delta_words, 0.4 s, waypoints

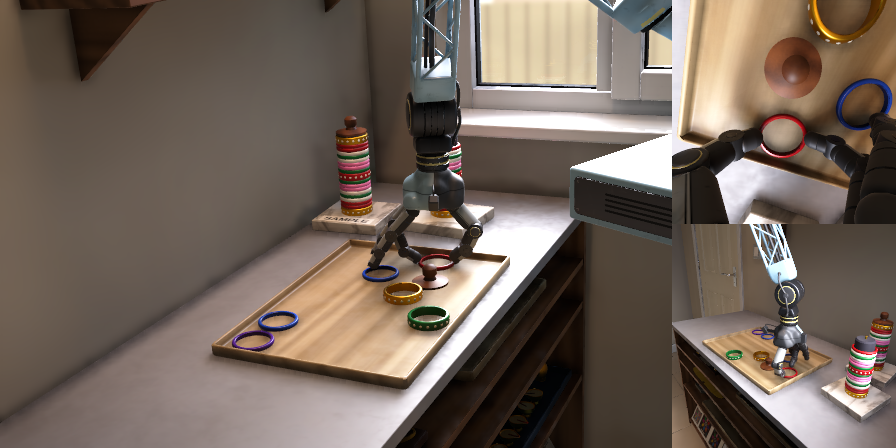R 137 649 1635, -2 100 0, -99 -2 14, 52, tips 0 -39 164, 30 113 166, 0 36 166, -30 114 165. Camera 671, -3 33 94, 100 8 0

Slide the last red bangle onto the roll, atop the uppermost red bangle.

R up 17 tipright 1 close 15t500506498i500491505m500491497r500490507
